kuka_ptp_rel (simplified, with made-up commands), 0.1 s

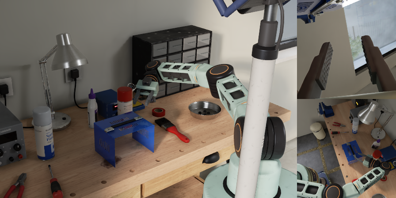R joints 47 86 71 49 -7 110 -110, 607 -109 193, -42 86 -28, -90 -43 0, 40. Torso joints 274. Camera -419 971 884, 61 -68 -41, -74 -68 2

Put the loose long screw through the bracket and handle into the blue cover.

PTP_REL {A1 -0.33, A2 -0.04, A3 0.00, A4 -0.96, A5 0.11, A6 0.67, A7 0.04}
